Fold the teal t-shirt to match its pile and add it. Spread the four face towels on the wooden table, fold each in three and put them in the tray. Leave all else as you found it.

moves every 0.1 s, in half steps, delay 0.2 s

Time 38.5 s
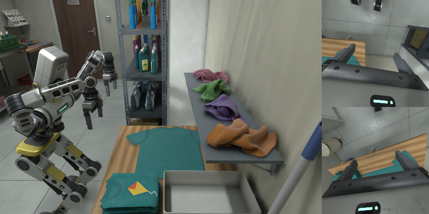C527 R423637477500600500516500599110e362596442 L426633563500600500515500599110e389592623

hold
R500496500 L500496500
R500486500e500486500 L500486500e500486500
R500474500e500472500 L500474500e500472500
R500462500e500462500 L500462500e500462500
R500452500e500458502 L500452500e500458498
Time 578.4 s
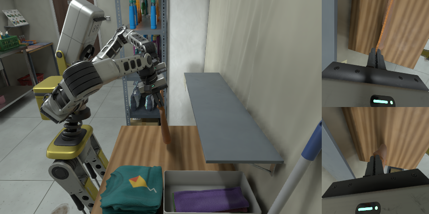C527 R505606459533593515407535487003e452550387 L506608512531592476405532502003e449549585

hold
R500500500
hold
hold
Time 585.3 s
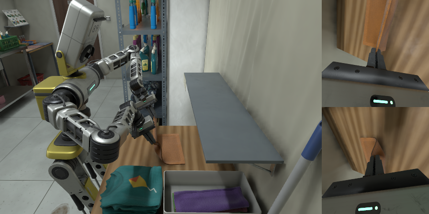C527 R495654458546588512413547487003e462602379 L496654515547585478413549502003e459579593

R478520495e488532498 L477520505502498502500
R482514496e490526499 L483514504
R490508497 L490508503
hold
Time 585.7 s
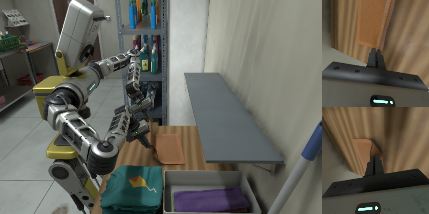C527 R488659458545589512412546488003e459611379 L489659515546586477412548502003e459584594

R501500496
hold
hold
R495506495498496502500 L495506505502498502500
R489512494496492503500e491512495 L489512505505498505500
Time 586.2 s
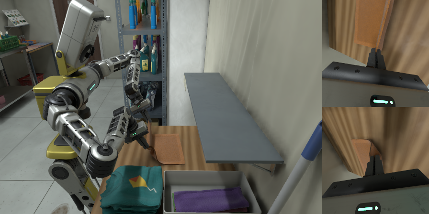C527 R487661458545589512412546488003e458613379 L487661515546586478412547502003e459585594

R482520496496490503500e486522496 L481518504507496507500
R481524493496486503500e483518492 L477524503509496507500
R477526493493482505500 L471528504511496509500
R473530492493480505500 L469528504511494509500
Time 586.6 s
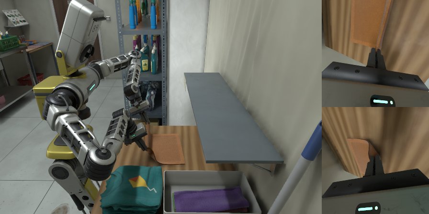C527 R484664457542590514412544481003e457615378 L485664515543588481410544502003e461586593

R471530494493480505500 L467530506511494511500
R469530494493480507500 L467530506513496512500
R469530492493482507500 L465530505511496511500
R469530492493482507500 L465530505507496511500
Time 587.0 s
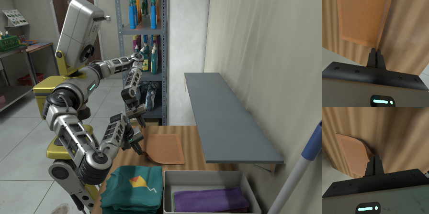C527 R478670457537592517415540467003e453617376 L478670516537592488407537502003e465589588

R469530492493480507500 L465530505505498511500
R467530492491480509500 L467528508503500510500
R469526492491482507500 L469526508503500510500
R473522490491484507500 L471522508503498508500e494532503
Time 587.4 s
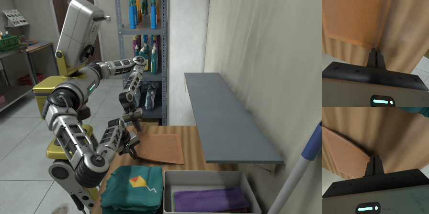C527 R471676456530594518418535454003e451619375 L471676516530595491405531502003e468594585

R477518491493488505500 L475518507503498506500e493530505
R483516492493492505500 L481514508503500506500
hold
R497506492 L497504508
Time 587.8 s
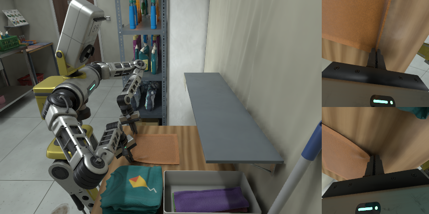C527 R466680456524595518423530444004e450620374 L465680516526596491403526502003e468599585

R497504492
hold
R499504492496498501512 L499500506502498502513
R499504494
R498502498496500501500
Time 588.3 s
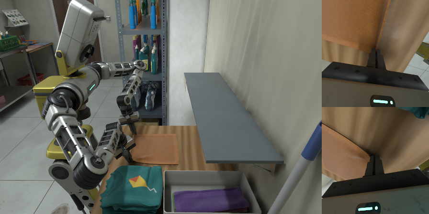C527 R465681456523596518423530443004e450620374 L465681516525597491403525503003e468600585

R496500497495500505500 L498500502501500504500
R493500495493498507500 L493500505501500508500
R489500491491498511500e517488508 L487500508500500512500
R483500488488498517500e519488511 L482500512502500516500
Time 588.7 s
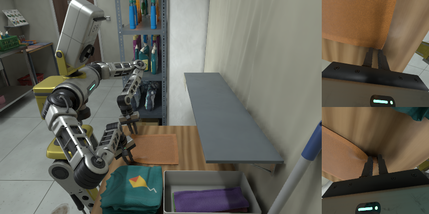C527 R465682455521596515423526442016e450620375 L464681517523597492403523502016e467600586

R482500485485498518500 L482500512502500518500
R481500487488496517500 L484500512500500518500
R485500490490496513500 L487502510500500516500
R491498493493498509503 L491500509500500512500
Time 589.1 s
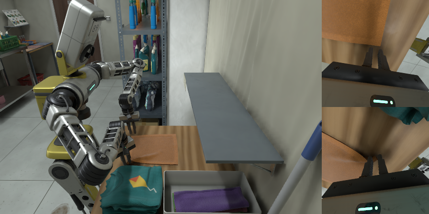C527 R462682452511599507422513439016e454619377 L461681519512599493401512502016e466597588

R496488497495494505500 L496494503501500506500
R500474502496488503500 L498486502502500502503
R501460504497482504500 L498478502504500501500
R501456504497476504504 L500474502504500501500
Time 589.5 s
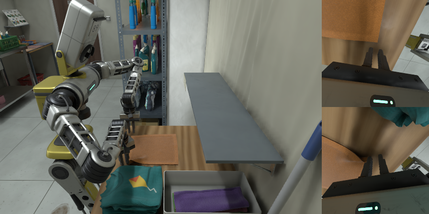C527 R459680451503600502423504436019e456618378 L459681521503600493400503502016e464596590

R503464506498472502500 L502470502504500503500
R505476509498470502500 L500470502506500503503
R509486509498468502500 L500474502506500503500
R511494508500468502500 L500480502506500503500
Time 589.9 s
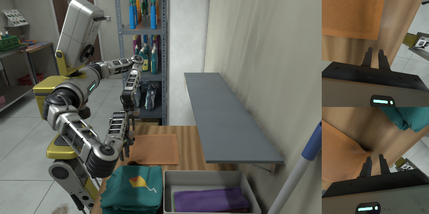C527 R460672452501600500435501424023e459613380 L459675521502600496400502502019e464592590

R515496508500470500500e511486508 L502488502
R517496508500470500503 L502494502
R519496509500468500500 L504498503
R523496507500468500500 L506500501502500500503
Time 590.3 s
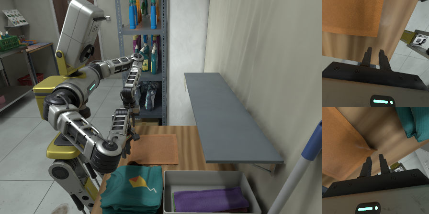C527 R462670454500600499455500411023e462611382 L459671521500600499400500502022e465589589

R525498507500468500500 L508502501
R527498508500468500500 L508500501500500500500
R527498510500468500500 L510500501e500490498
R527496508500470500503 L512500500e500494500
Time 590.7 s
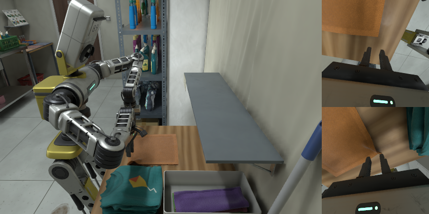C527 R466669455500600499475499403026e464609384 L460671522500600500400500502025e465589588

R528498506500470500500 L514500500e501498496
R529498508500468500500 L514500500
R529498508500468500500 L516500500
R528500506500468500500 L518502500500500500503
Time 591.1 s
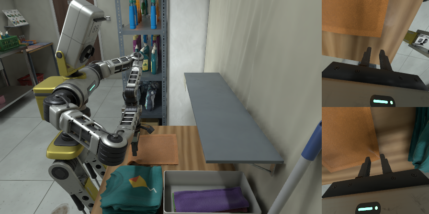C527 R472669457500600499498499400029e466607386 L462671522500600500400500502025e465588588

R528500506500468500500 L520500499
R528500506500468500500 L520498499
R526500505502470498500 L522500499
R526500505502470498500 L525500497
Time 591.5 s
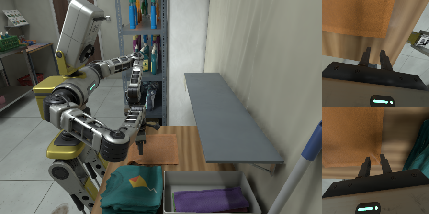C527 R479669459500600499525499403029e468606388 L466671522500600500400500502028e465588588

R526500503502468498500 L527500497
R524500505503468496503e504490503 L527500497
R524500505504470497500e502490500 L528500500
R524500505504470497500 L531500498500500500503
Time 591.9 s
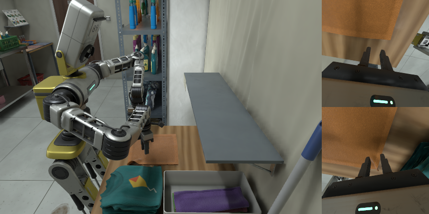C527 R485669460501600501547500412029e469605389 L472671521500600500400500502028e466587587

R524500503504468499500 L531500498
R524502505504468499500 L531500498
R526502505504470497500 L534500498
R524502505504470497500 L535500496
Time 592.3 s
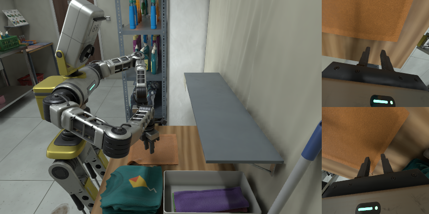C527 R490669461502600504567501425032e469604390 L478671521500600500400500502031e467587586

R524500503504468497500 L537500497
R524502503504468497500 L539500497
R524502503504468497500 L539500497e510496485
R524502503504470499500 L539500497e510494485
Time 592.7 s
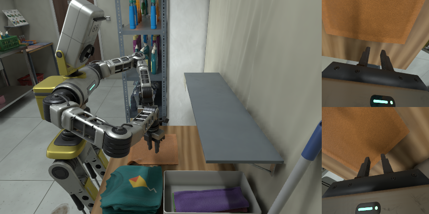C527 R494669461503600507580502440032e469604390 L485671520500600500400500502031e468587584

R526502503504470497500 L543500498
R526502503504468497503 L543500498500500500503
R524504503504468497500 L543500498
R522504503504470497500 L543500498
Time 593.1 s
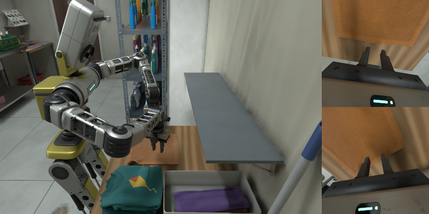C527 R501669462503599512593502464032e470604391 L494671520500600500400500502031e471587581

R522502503502472498500 L543500498
R520502501502474498500 L539500497
R516502500502480498500 L533500496
R510502499502486498500 L523500497
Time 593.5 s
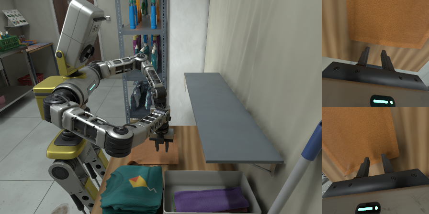C527 R505670463502599515599501483035e470605392 L503671519499600500400499502034e473588578

R506502501502492498500 L512500500
hold
R500500500
hold
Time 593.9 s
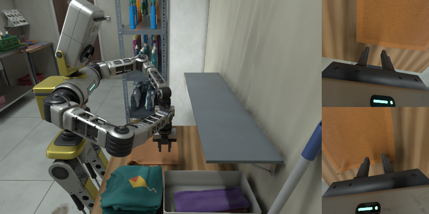C527 R508670463501599517600500498035e471605393 L509671519499600500400499502034e474589576

R500500498 L502500498
R511502495 L511502495498500500500
R523504491498500500500 L523506491496500499500
R536512485 L536512487494500499500
R545518482498500502500 L545516484492500499500
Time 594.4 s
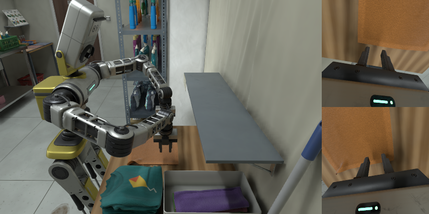C527 R510671462501599517600499498035e471605393 L510671518500600499400500502034e474589575

R541524483496500501500 L538522485490500501500
R532526486 L532526488492500501500
R519530492 L519530490492500499500
R511532495498500498500 L509532495494500499500
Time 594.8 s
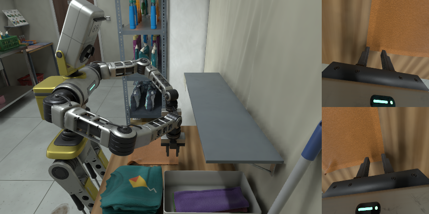C527 R518674459500599515600500498035e472607396 L518674515499600494400500502034e477593571

R504530499 L504530499496500499500
R500524498 L502524500
R500518500500500500500 L500518500
R500514500 L498514500
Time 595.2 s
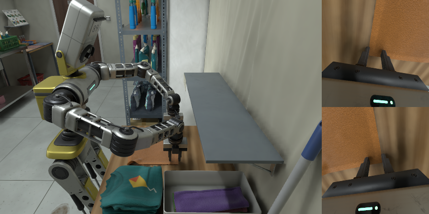C527 R520681458501599514600499498035e473610398 L521681514499599489400500502034e477598569

R500508500500500500497 L500508500
R500504500500500500504 L500504500500500500495
R498506500 L498504500
R496504499500500500497 L496504501500500500490
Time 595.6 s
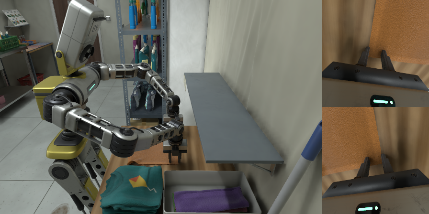C527 R520683458501599514600499498033e473611399 L521683514500599489400500502034e477600569

L496504501
R496506499500500500495 L496504501500500500497
R494506499 L494504501
R494506499500500502496 L494504501502500502496
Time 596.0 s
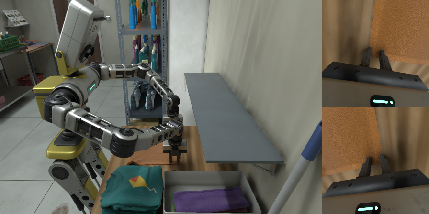C527 R520683458501599514600499498021e472611399 L521683514500599489400500502021e477600569

R494506499 L494504501
R494506499500500502496 L494506501500500500496
R492506499 L494504501500500500500
R492506499500500500493 L494506501500500502493
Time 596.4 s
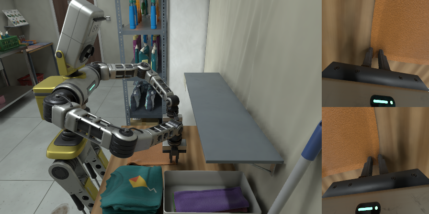C527 R519683458501599514600499498017e472611398 L520683514500599490400500502017e477599569

R492506499498500500493 L492506501500500502493
R492506499498500502500 L490508503
R492506499
hold
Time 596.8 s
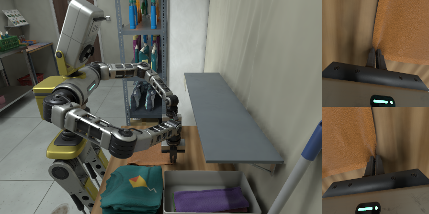C527 R518683458502599514600499498005e472611397 L519683514500599489400501502005e477599570

hold
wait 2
R496498497500500498500 L494498501502500500500e502488498
R494488499499500496500e497488490 L492488501503500496500
R492480499499500494500e498480488 L492482501503500494500
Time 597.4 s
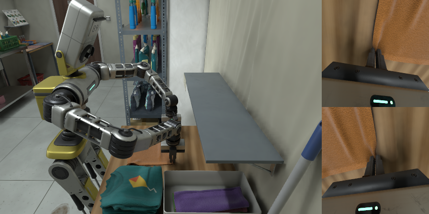C527 R518683458501599514600499498005e472611397 L518683514501599489400501502005e476599571

R492478499499500492500 L492480501501498492500
R490482499499500492500 L490482501501498492500
R488482498499500492500 L488482500501500490500
R486484498499500490500 L486484502501500490500
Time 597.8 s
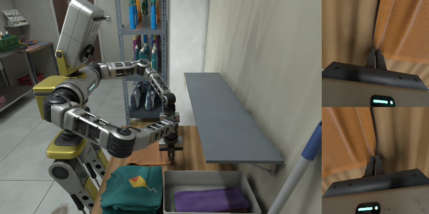C527 R516680458506599513600494498005e471608394 L517680514505599490400505502005e476595572

R484486500499500490500 L482484500501500490500
R480486499499500490500 L480486499501498490500
R478488499500498488500 L480486499500498488500
R478490497500498488500 L476490499500500488500
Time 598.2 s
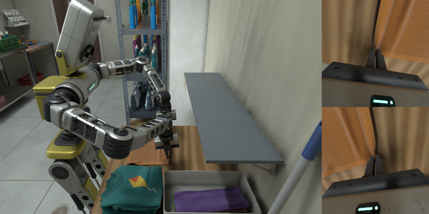C527 R513676458513598513599487498005e469606391 L513676514512599491401512501005e474591576

R478492499500500488500 L476490499502500486500
R476492499498500488500 L476492499502498486500
R474494499498500486500 L474496501500498488500
R476498499500500486500 L474498501500498488500
